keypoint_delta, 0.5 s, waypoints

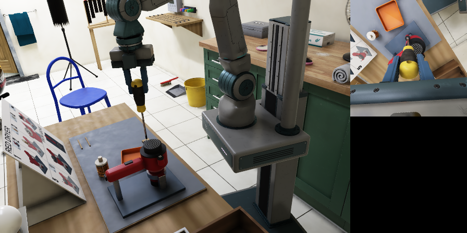R -135 312 758, 1 100 1, 100 -1 -9, 32. Base. Camera 647, -4 48 88, 100 9 0

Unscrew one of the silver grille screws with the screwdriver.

R500500498540500535458501462 B500500500
